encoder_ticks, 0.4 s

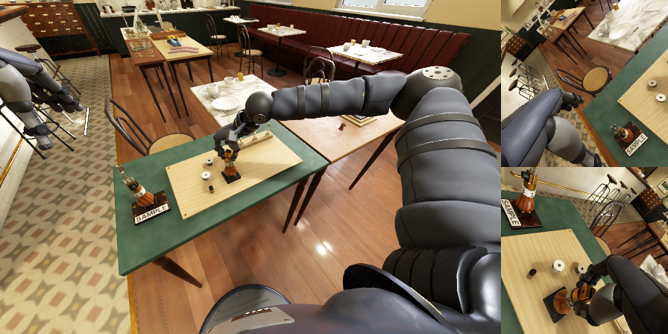R joints 106 40 -109 108 82 -45 29, 539 -74 941, 0 0 -100, 72 70 0, 20, tips 14 28 124, 24 62 126, 6 64 125, -10 43 56, -22 42 51. L joints 116 55 -73 114 87 -100 59, 468 217 1174, 0 0 -100, -100 0 0, 96, tips 15 12 123, 21 -106 124, 4 -106 125, -13 -107 122, -28 -104 102. Torso joints 626. Base. Camera 126 -24 1336, 64 -20 -74, -30 -95 0
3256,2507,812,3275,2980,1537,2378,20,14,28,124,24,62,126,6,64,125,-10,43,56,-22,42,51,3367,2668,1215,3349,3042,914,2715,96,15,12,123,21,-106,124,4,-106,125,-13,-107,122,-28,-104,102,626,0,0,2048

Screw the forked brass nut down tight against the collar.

3288,2411,792,3331,2765,1286,3009,5,16,43,120,23,56,124,6,57,122,-11,43,56,-21,41,51,3367,2669,1215,3350,3041,914,2715,96,15,12,123,21,-106,124,4,-106,125,-13,-107,122,-28,-104,102,626,0,0,2048
